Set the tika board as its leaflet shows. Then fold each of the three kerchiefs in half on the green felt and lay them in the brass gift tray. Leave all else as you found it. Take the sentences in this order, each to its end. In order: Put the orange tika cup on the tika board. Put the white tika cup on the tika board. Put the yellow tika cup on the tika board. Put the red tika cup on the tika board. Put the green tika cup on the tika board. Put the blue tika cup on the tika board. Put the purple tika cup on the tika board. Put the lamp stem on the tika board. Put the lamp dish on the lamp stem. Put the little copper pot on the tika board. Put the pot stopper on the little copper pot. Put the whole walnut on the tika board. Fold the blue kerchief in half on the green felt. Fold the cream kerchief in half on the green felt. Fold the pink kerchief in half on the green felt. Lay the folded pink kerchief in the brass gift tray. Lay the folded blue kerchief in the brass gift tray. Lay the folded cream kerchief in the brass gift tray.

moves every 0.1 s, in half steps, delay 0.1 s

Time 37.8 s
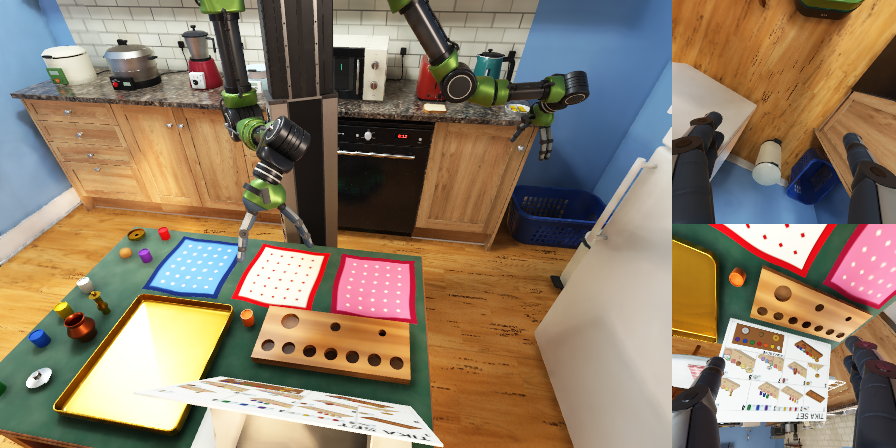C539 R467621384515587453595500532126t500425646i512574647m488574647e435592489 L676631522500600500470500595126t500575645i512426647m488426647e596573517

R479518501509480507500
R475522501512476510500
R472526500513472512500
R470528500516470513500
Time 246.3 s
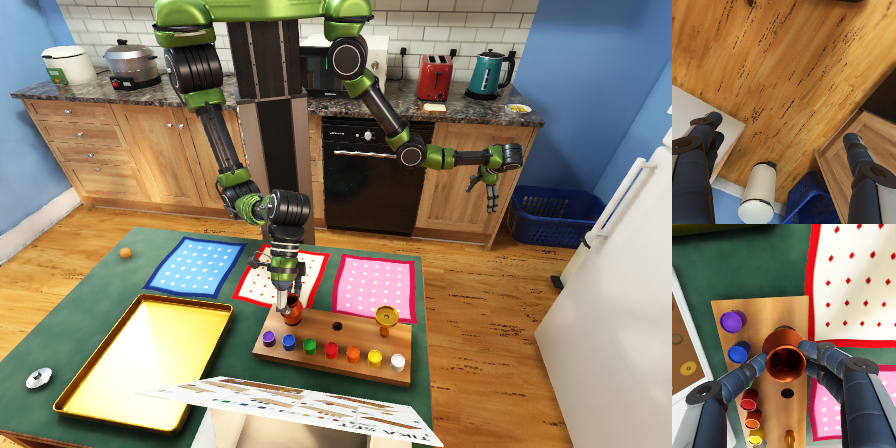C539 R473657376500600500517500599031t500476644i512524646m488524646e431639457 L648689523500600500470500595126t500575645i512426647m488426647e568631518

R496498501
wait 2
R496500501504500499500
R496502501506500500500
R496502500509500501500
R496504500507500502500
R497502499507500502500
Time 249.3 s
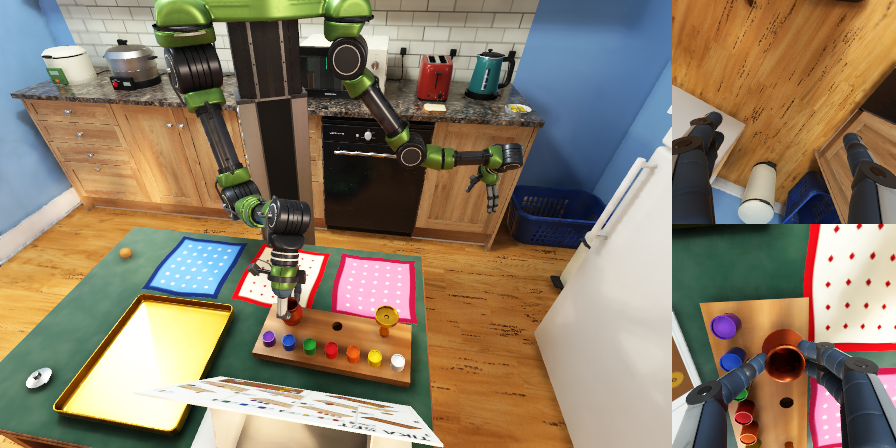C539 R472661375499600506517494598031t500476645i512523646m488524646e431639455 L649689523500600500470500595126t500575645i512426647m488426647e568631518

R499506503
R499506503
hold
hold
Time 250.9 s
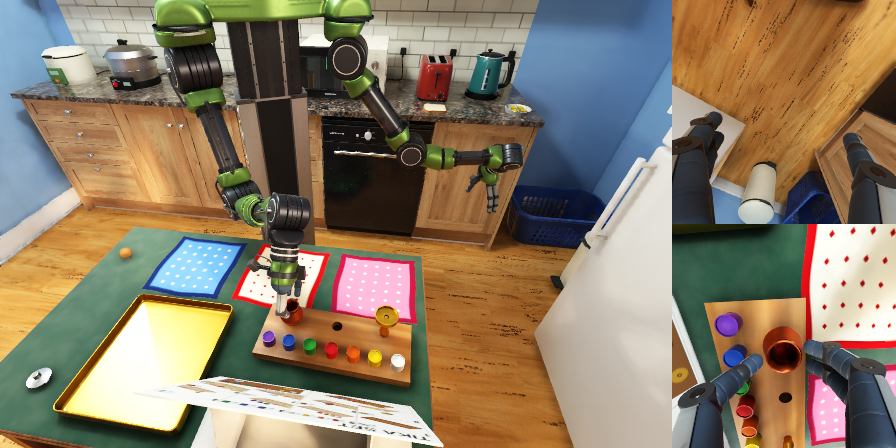C539 R472658376499600506517495598049t500466645i512532646m488533647e432638454 L649689523500600500470500595126t500575645i512426647m488426647e568631518

R489460504489504498500
R489470504t500499501
R492482503
hold
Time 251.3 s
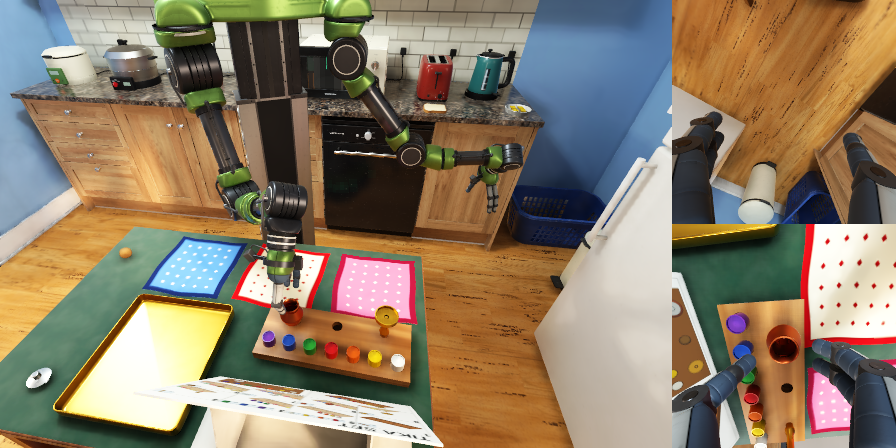C539 R471652376500600501519499598061t500460645i512539646m488539647e432638455 L648689523500600500470500595126t500575645i512426647m488426647e568631518

hold
hold
R484498502500502500500t500504500i500496501m500496500
R465498502500504500500t500512500i500488501m500488500
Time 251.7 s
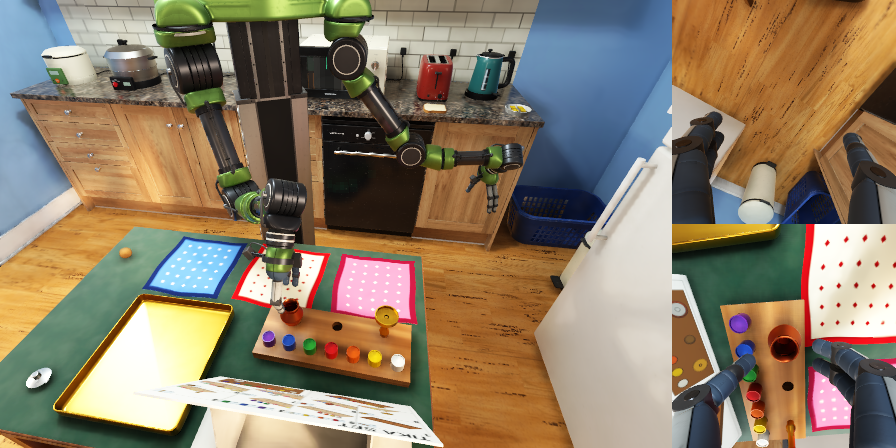C539 R471651376500600500519500598062t500460646i512539646m488539647e432638455 L648689523500600500470500595126t500575645i512426647m488426647e568631518

R439498501500510500500t500504499i500497500m500497500
R417498501500514500500t500502500i500498500m500498500
R396500500500518500500t500502500i500498500m500499500
R380500498500520500500t500509499i500493499m500493499
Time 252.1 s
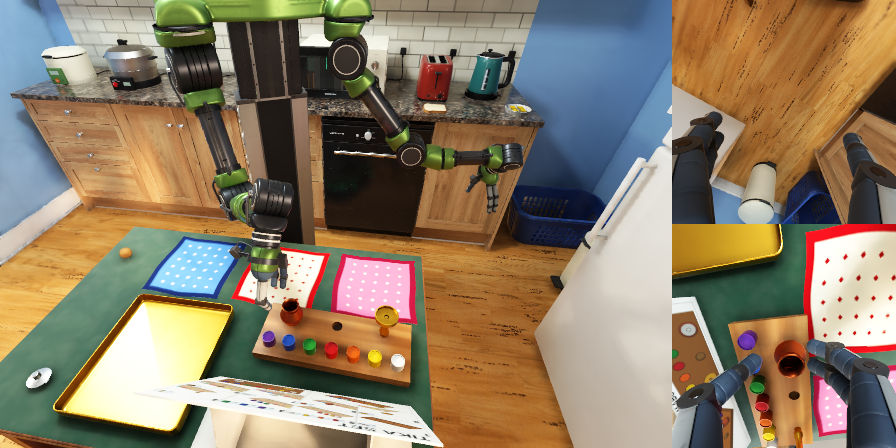C539 R462650376500600500524500597050t500466646i512533647m488533647e429640456 L649689523500600500470500595126t500575645i512426647m488426647e568631518

R370498495500522500500t500503500i500497500m500497500
R368498494500522500500t500503499i500497499m500497499
R368498489500522500500t500508498i500493499m500494499
R367500487498522501500t500502500i500498500m500499500
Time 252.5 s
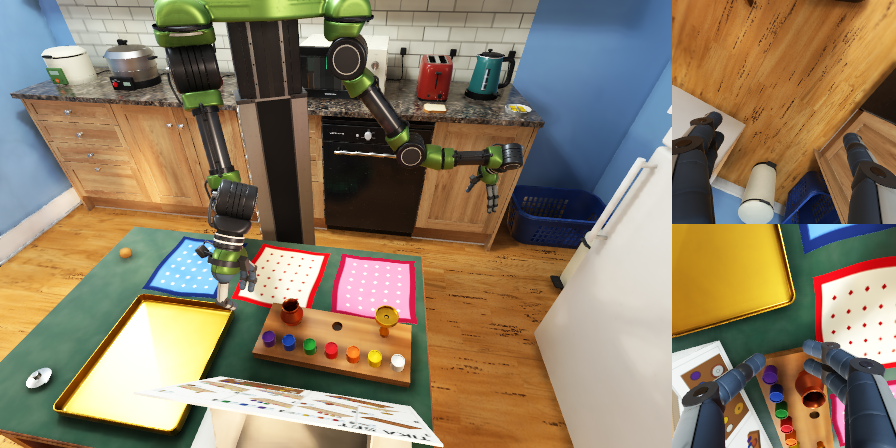C539 R442650375501600500535499594039t500472645i512528646m488528646e421642458 L648689523500600500470500595126t500575645i512426647m488426647e568631518

R367500481499524503500t500505499i500496499m500496499
R364502478501524502500t500496501i500502501m500501501
R362504472501526502500
R360506469500526500500t500496501
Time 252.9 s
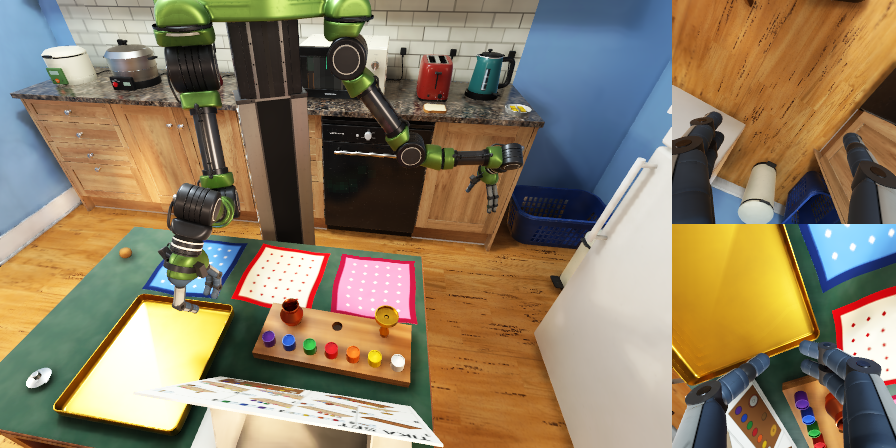C539 R421651372501600500547500588034t500475645i512525646m488526646e415643458 L648689523500600500470500595126t500575645i512426647m488426647e568631518

R359506465500526500500
R360506462498526501500
R361508458498526501500
R363510457499526503500
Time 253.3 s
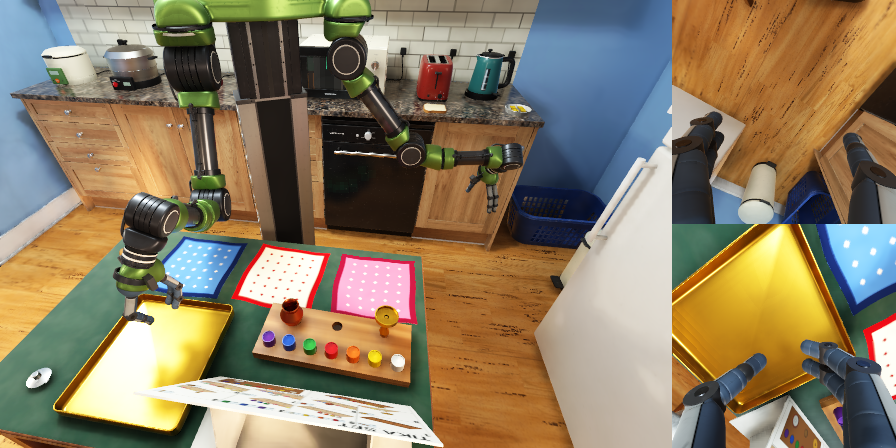C539 R399652366501600500559499581037t500472645i512526647m488527647e408642454 L648689523500600500470500595126t500575645i512426647m488426647e568631518

R366510456501526502500
R371510456501524502500
R376510459498522501500
R381512461498522501500
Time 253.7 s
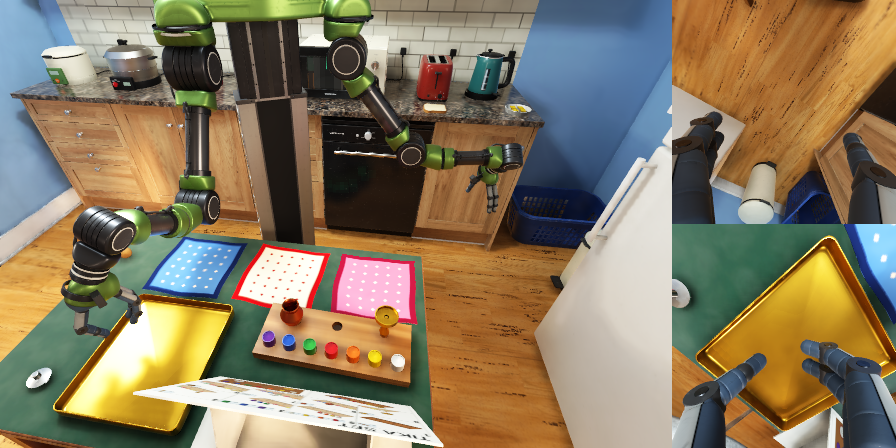C539 R378654358500600501570499571037t500472645i512526647m488527647e401638447 L648689523500600500470500595126t500575645i512426647m488426647e568631518

R386512463498520501500
R394514467498520501500
R401514468498518501500
R409516472500516500500
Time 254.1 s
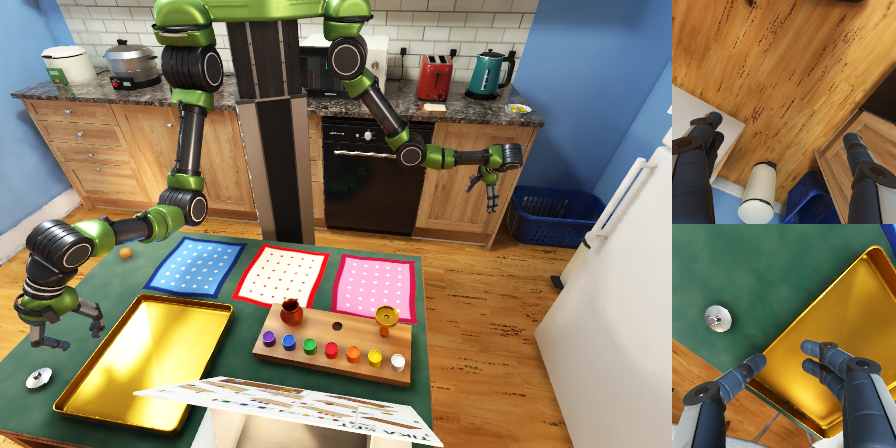C539 R360656352501600500578499563037t500472645i512526647m488527647e394634441 L648688523500600500470500595126t500575645i512426647m488426647e568631518

R416518474500514500500
R419522477500514500500
R423524477499512503500
R428526480499512503500
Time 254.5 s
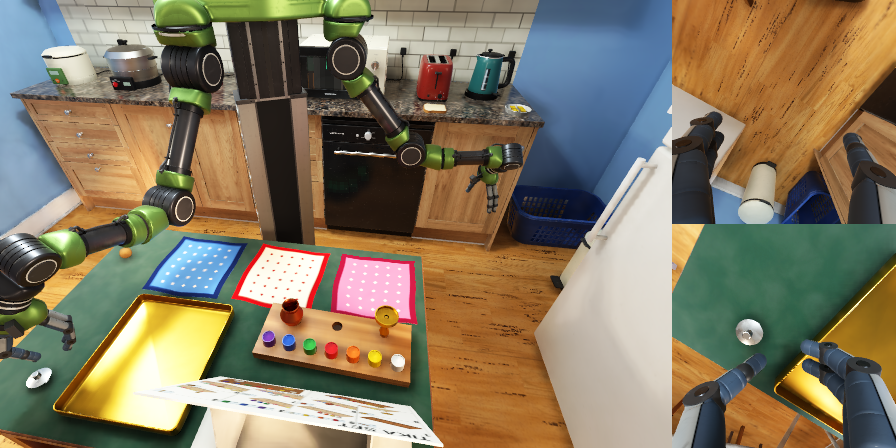C539 R347659348501600501583499557037t500472645i512526647m488527647e388629436 L648688523500600500470500595126t500575645i512426647m488426647e568631518

R437524481498510501500
R449524483498508501500
R462518489498506501500
R474514493
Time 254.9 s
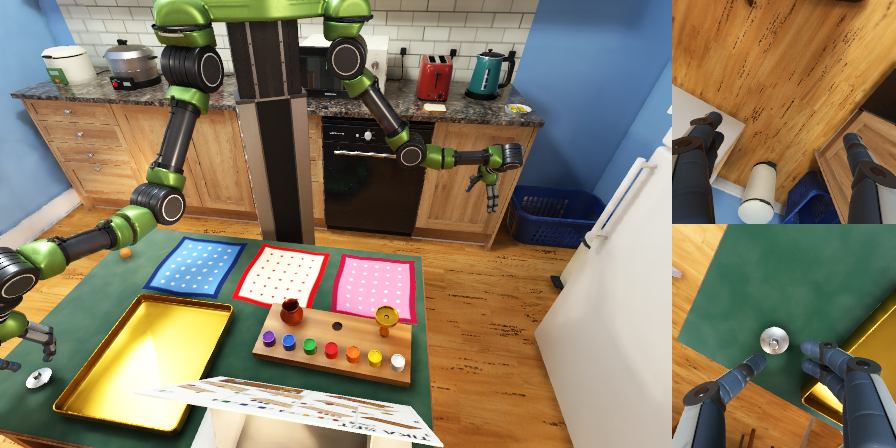C539 R338663345500600500585500552037t500472645i512526647m488527647e383625433 L648688523500600500470500595126t500575645i512426647m488426647e568631518

R484506497500504500500
R493504498500502500500
hold
hold
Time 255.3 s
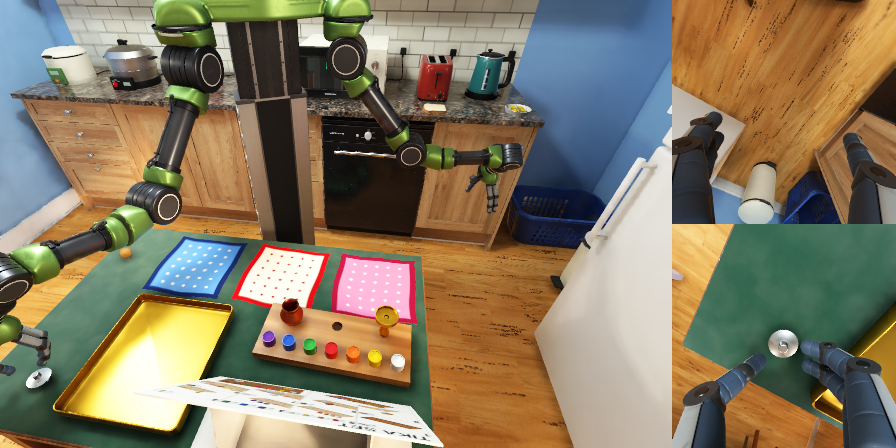C539 R335665343500600500586500550037t500472645i512526647m488527647e382623431 L648688523500600500470500595126t500575645i512426647m488426647e568631518

hold
R499498503
hold
R498502501
R497508499
R496516495
R496524495
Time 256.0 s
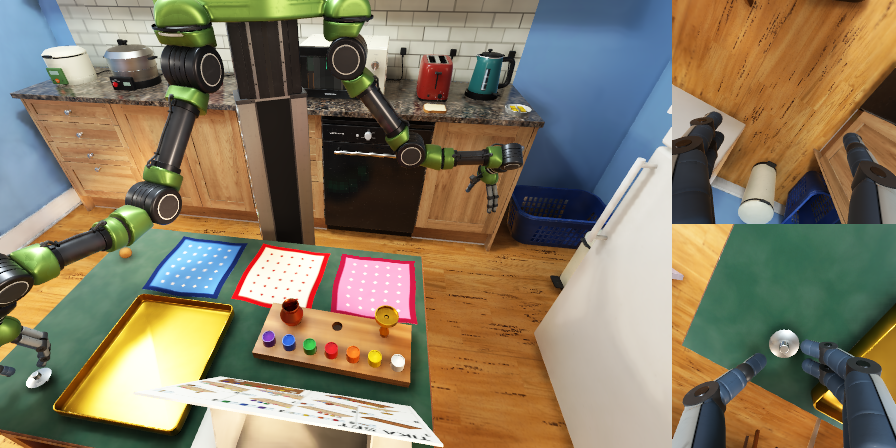C539 R334665343500600500586500550037t500472645i512526647m488527647e382623431 L648688523500600500470500595126t500575645i512426647m488426647e568631518

R496530495
R497534497
R498534501
R499530503
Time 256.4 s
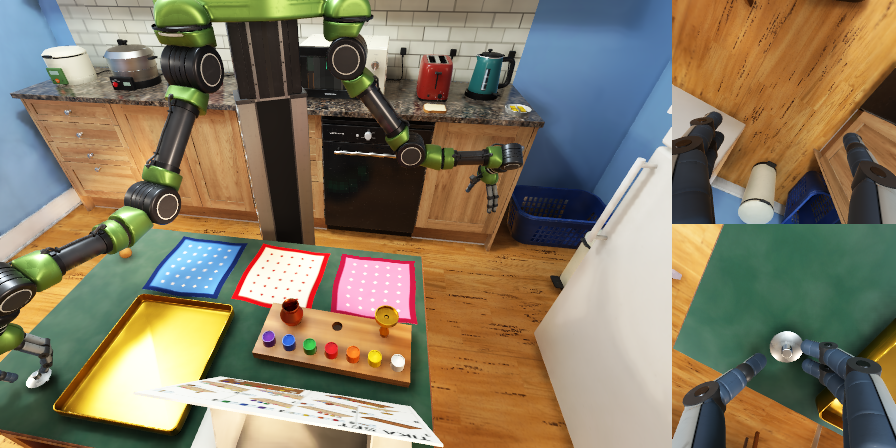C539 R334670342500600500586500550037t500472645i512526647m488527647e381623431 L648688523500600500470500595126t500575645i512426647m488426647e568631518

R499522503
R499516503
R498510501
hold
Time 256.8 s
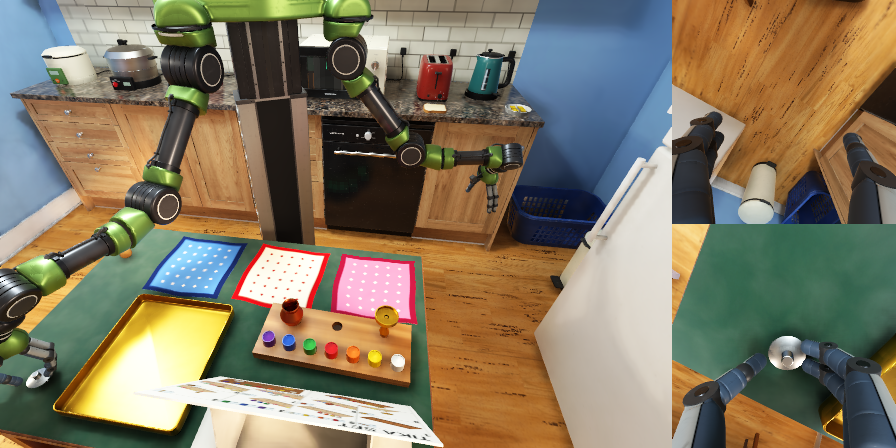C539 R334674342500600500586500550037t500472645i512526647m488527647e381623431 L648688523500600500470500595126t500575645i512426647m488426647e568631518

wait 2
Rt500505500i500495500m500495500
hold
Ri500495500m500495500
Rt500505500i500494500m500495500
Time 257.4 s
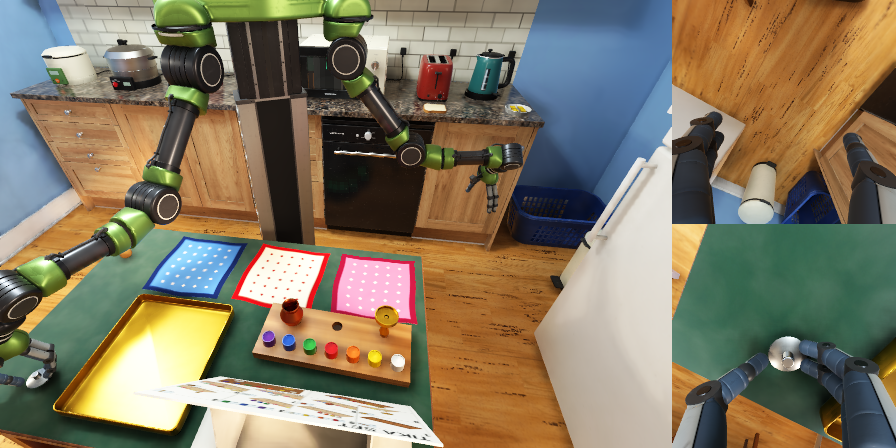C539 R334674342500600500586500550033t500474645i512525647m488525647e381623431 L648688523500600500470500595126t500575645i512426647m488426647e568631518

Ri500494500m500495500
Rt500504500i500494500m500495500
Rt500504500i500494500m500494500
Rt500504500i500494500m500494500
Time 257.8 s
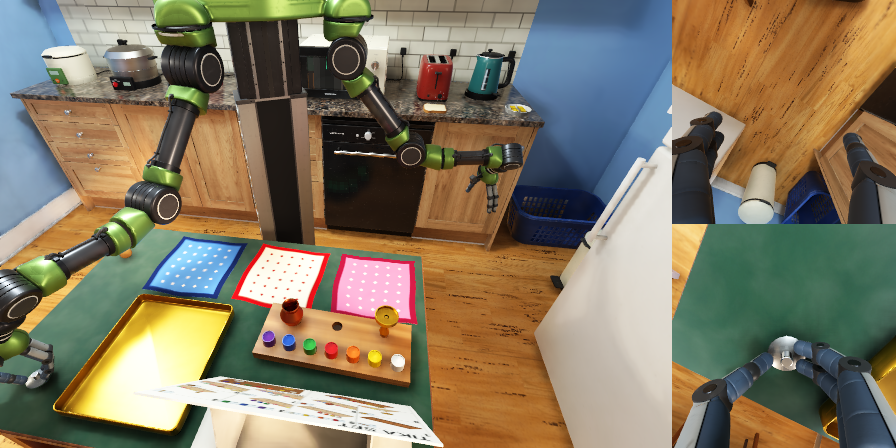C539 R334674342500600500586500550023t500480645i512519647m488520647e381623431 L648688523500600500470500595126t500575645i512426647m488426647e568631518

Rt500504501i500494500m500494500
Rt500504500i500494499m500494499
Rt500505500i500494500m500494500
Rt500506500i500494500m500494500
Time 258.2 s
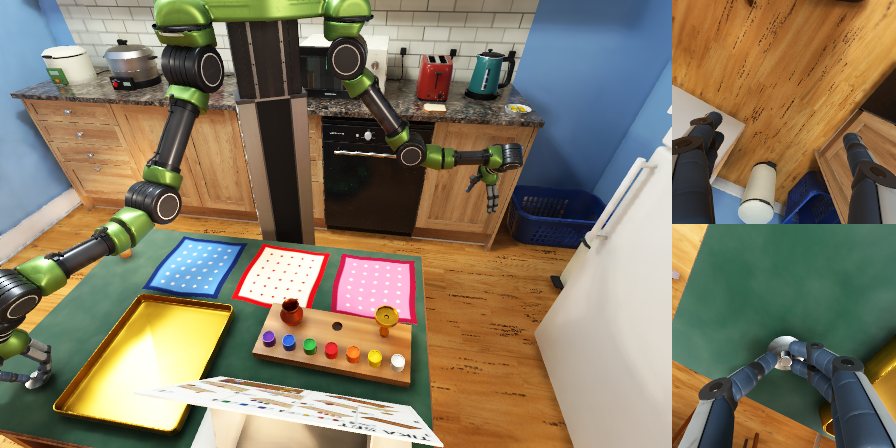C539 R334674342500600500586500550011t500485646i512513647m488513647e381623431 L648689523500600500470500595126t500575645i512426647m488426647e568631518

Rt500505500i500494500m500495500
Rt500500499i500494500m500494500
Rt500503499i500498499m500497499
R499506503t500507497i500497498m500495498
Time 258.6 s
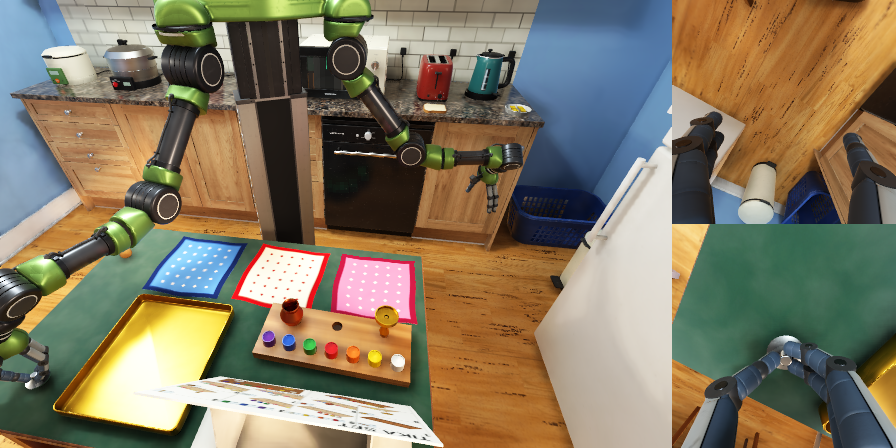C539 R334674342500600500586500550005t500487646i512507648m488510648e381623431 L648689523500600500470500595126t500575645i512426647m488426647e568631518

Rt500511496i500496497m500493497
Ri500495498m500493497
Ri500496498
hold
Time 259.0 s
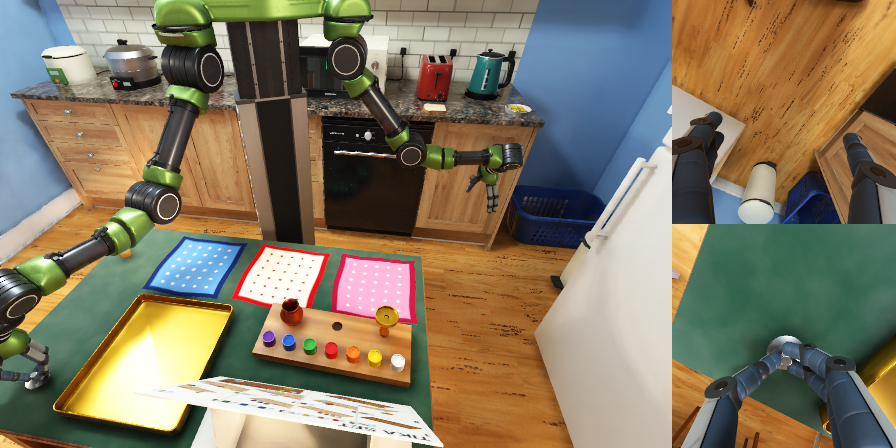C539 R334674342500600500586500550002t500489645i512506646m488510647e381623431 L648688523500600500470500595126t500575645i512426647m488426647e568631518

Ri500497499
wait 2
R499502503
R499498503
R499496503
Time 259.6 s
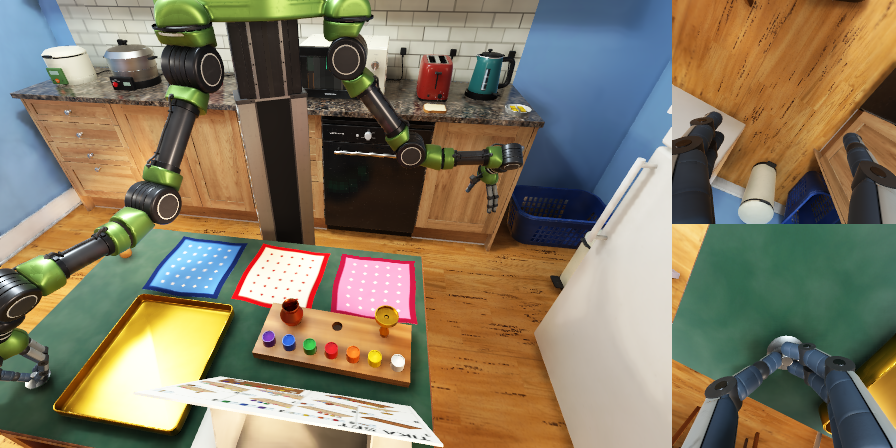C539 R334674342500600500586500550001t500490645i512506646m488510647e381623431 L648688523500600500470500595126t500575645i512426647m488426647e568631518

R499494503m500491497
R499490503
R499486503
R501484502
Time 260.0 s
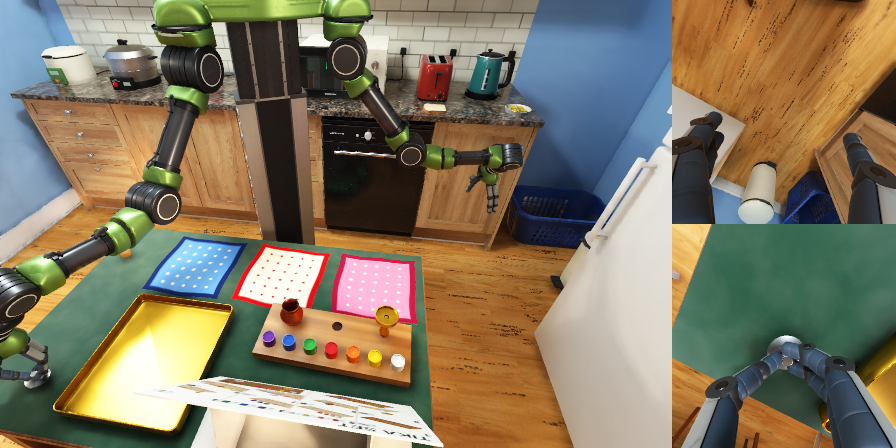C539 R334673342500600500586500550001t500490645i512506646m488510647e381623431 L648688523500600500470500595126t500575645i512426647m488426647e568631518

R500482500
R500480500i500496498m500492497
R498478501
R499482503
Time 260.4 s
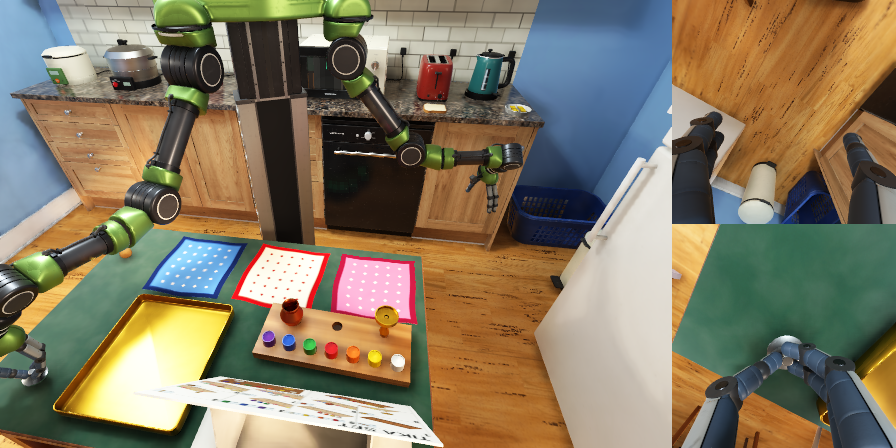C539 R334670342500600500586500550001t500490645i512506646m488510647e381623431 L648688523500600500470500595126t500575645i512426647m488426647e568631518

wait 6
R501500502
hold
hold
R508494504500498500500
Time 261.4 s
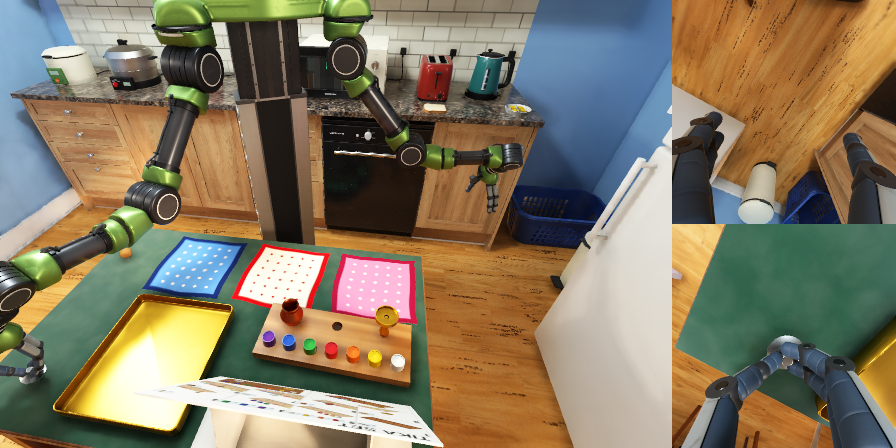C539 R334669342500600500586500550001t500490645i512505646m488510647e381623431 L648688523500600500470500595126t500575645i512426647m488426647e568631518

R515488507
R528480511500494500500
R540474515500492500500
R554470518500490500500
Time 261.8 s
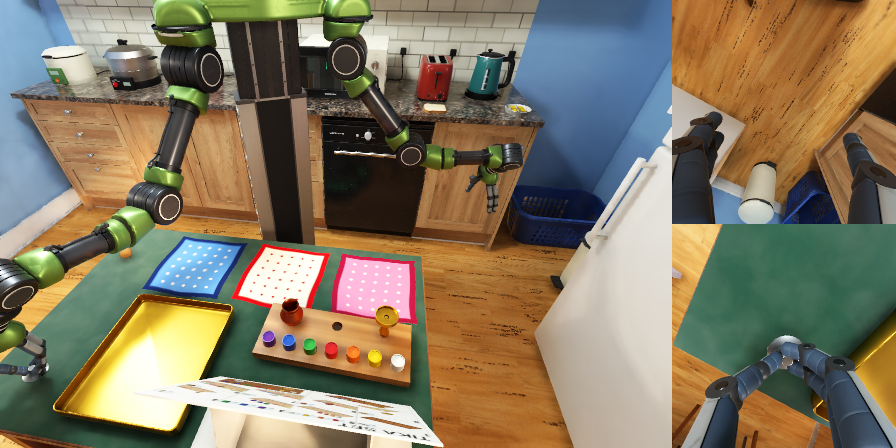C539 R336667343500600500586500551001t500490645i512505646m488510647e382624432 L648688523500600500470500595126t500575645i512426647m488426647e568631518

R566468523500488500500
R576472525500486500500
R583476529499484498500
R591482532501482497500
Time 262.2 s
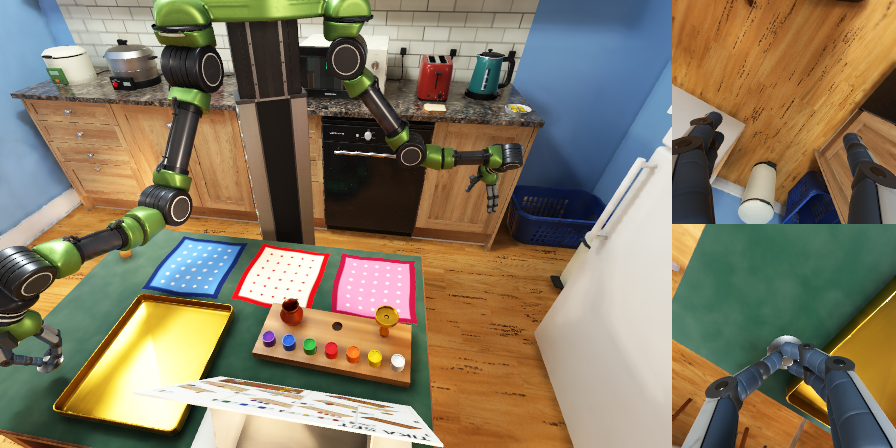C539 R346663346500600500582501557001t500490645i512505646m488510647e387629435 L648688523500600500470500595126t500575645i512426647m488426647e568631518

R600486533502482499500
R607490535500480500500
R614492537500478500500
R621494538500478500500
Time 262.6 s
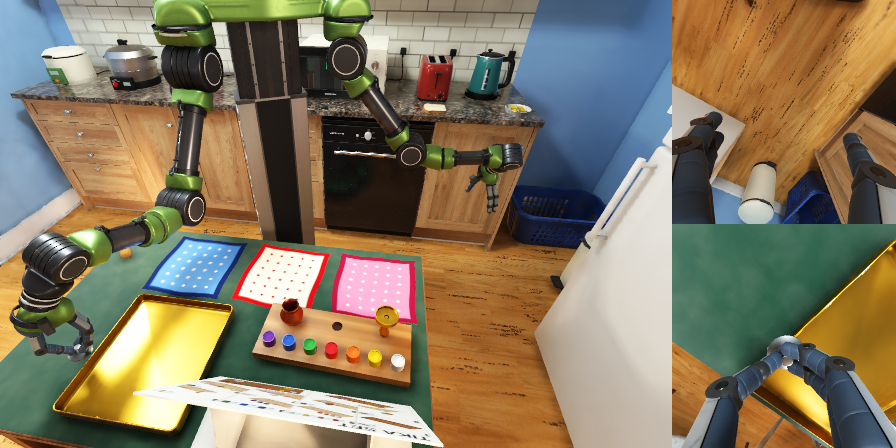C539 R361660351500600500576500565001t500490645i512505646m488510647e394634441 L648688523500600500470500595126t500575645i512426647m488426647e568631518

R626494541502478499500
R629494542501476497500
R630494541501476497500
R630494539499476498500
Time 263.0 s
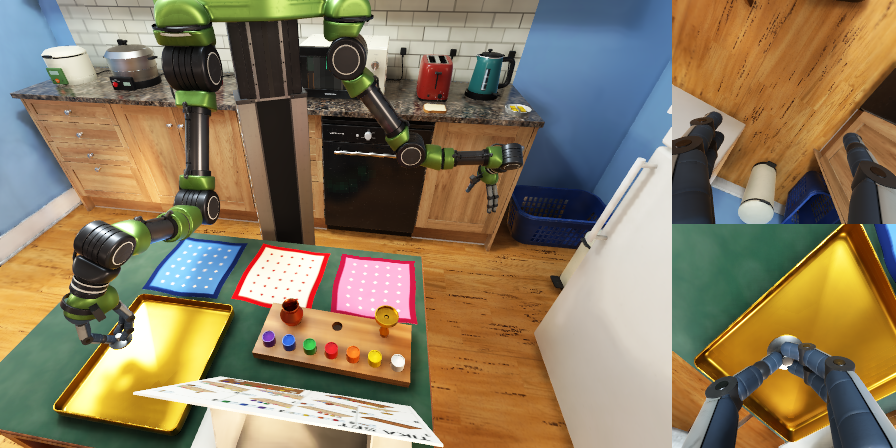C539 R378660356499600500569501573001t500490645i512505646m488510647e402639448 L648688523500600500470500595126t500575645i512426647m488426647e568631518

R630494539500476500500
R627494538500476500500
R626492536502478499500
R622492536501478497500
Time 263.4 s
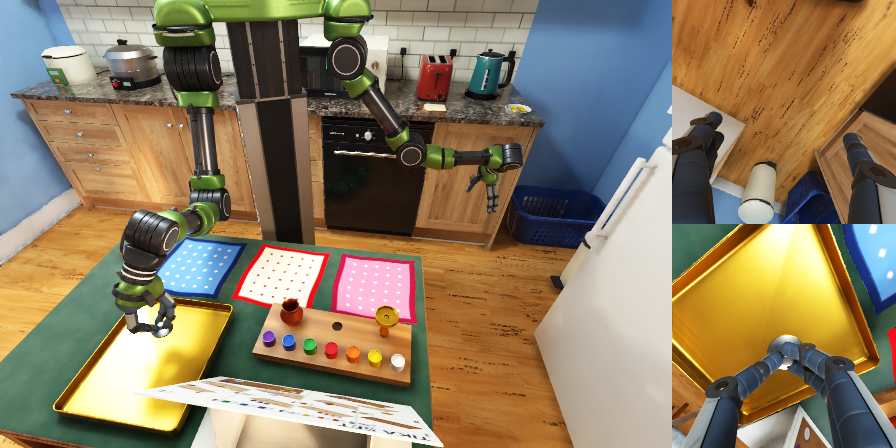C539 R402659363499600499557501582001t500490645i512505646m488510647e408642454 L648689523500600500470500595126t500575645i512426647m488426647e568631518

R619486533501478497500
R617484533501478497500
R617478533499478498500
R617476533500476500500
